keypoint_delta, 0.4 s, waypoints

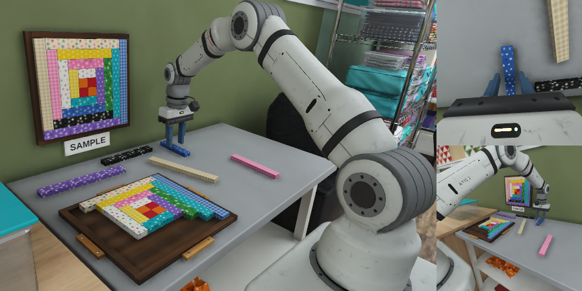R -106 402 1005, 0 100 1, -67 1 -74, 40. Base. Camera 434, 4 37 93, 100 -9 0

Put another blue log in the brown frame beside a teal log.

R500509500485500484514500516
